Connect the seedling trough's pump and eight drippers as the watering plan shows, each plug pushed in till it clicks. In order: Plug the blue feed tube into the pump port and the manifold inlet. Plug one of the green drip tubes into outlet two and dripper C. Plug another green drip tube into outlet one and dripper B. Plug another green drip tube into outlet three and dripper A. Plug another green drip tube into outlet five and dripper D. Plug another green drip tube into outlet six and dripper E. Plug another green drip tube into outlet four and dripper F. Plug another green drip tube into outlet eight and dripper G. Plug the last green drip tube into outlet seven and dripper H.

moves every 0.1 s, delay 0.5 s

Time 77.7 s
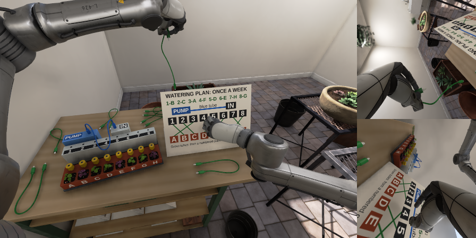C542 R533603365492536593401484497014t515529634i517572635m507547580r489544571e635591274 L491530413469566569409500459000t518461622i519440623m507451567r489453560e405519337 E510542

L516493496504499502500t502481491i503517490m500500499r500499499
L510494497t501487494i502512493
L504496498502500501500t501487494
L499498499501500500500t502487494
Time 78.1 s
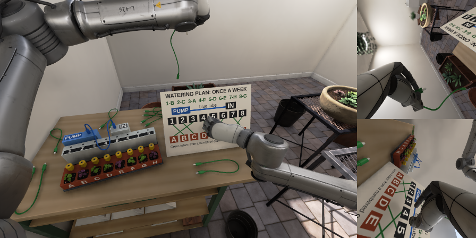C542 R533603365492536593401484497014t515529634i517572635m507547580r489544571e635591274 L507525412463556574411500455000t518461622i519440623m507451567r489453560e421516342 E510542

hold
hold
hold
hold
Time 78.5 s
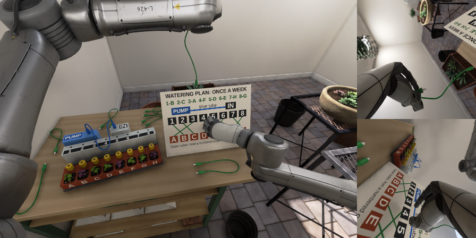C542 R533603365491536593401484497014t515529634i517572635m507547580r489544571e635591274 L515522411460550576411500453000t518461622i520440623m507451567r489453559e429514342 E510542

L497500499
Lt501486494i502512494m500500501r500501501
hold
L498499498
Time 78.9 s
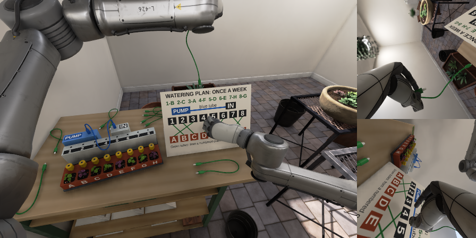C542 R533603365491536593401484497014t515529634i517572635m507547580r489544571e635591274 L515522411460550577411500453000t518461622i519440623m507451566r489453559e429514342 E510542

hold
hold
hold
Lt501486494
